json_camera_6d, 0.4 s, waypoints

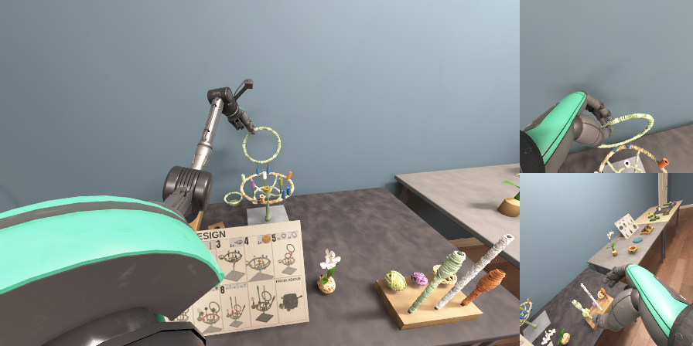R 483 135 53, -37 12 92, 88 -28 39, 60, tips 15 9 124, 24 85 125, 7 85 125, -10 40 66, -21 39 60. L -31 -179 783, 54 66 52, 20 50 -84, 1, tips 14 -39 123, 23 -54 125, 6 -55 124, -10 -43 56, -22 -42 51. Base. Head 48 28. Camera 665, -5 -86 -50
{"right": {"position": [0.483, 0.135, 0.053], "rotation": [-0.305, -0.952, 0.004, 0.878, -0.280, 0.387], "gripper": 0.060, "thumb": [0.015, 0.009, 0.124], "index": [0.024, 0.085, 0.125], "middle": [0.007, 0.085, 0.125], "ring": [-0.010, 0.040, 0.066], "little": [-0.021, 0.039, 0.060]}, "left": {"position": [-0.031, -0.179, 0.783], "rotation": [0.814, -0.564, -0.139, 0.204, 0.501, -0.841], "gripper": 0.001, "thumb": [0.014, -0.039, 0.123], "index": [0.023, -0.054, 0.125], "middle": [0.006, -0.055, 0.124], "ring": [-0.010, -0.043, 0.056], "little": [-0.022, -0.042, 0.051]}, "base": [0.000, 0.000, 0.000], "head": [0.843, 0.481]}

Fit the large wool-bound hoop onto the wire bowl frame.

{"right": {"position": [0.483, 0.135, 0.053], "rotation": [-0.305, -0.952, 0.004, 0.878, -0.280, 0.387], "gripper": 0.061, "thumb": [0.015, 0.009, 0.124], "index": [0.024, 0.085, 0.125], "middle": [0.007, 0.085, 0.125], "ring": [-0.010, 0.041, 0.066], "little": [-0.021, 0.039, 0.060]}, "left": {"position": [-0.030, -0.170, 0.788], "rotation": [0.814, -0.564, -0.139, 0.204, 0.501, -0.841], "gripper": 0.000, "thumb": [0.016, -0.062, 0.113], "index": [0.020, -0.041, 0.119], "middle": [0.005, -0.045, 0.119], "ring": [-0.011, -0.042, 0.056], "little": [-0.022, -0.042, 0.051]}, "base": [0.000, 0.000, 0.000], "head": [0.842, 0.480]}
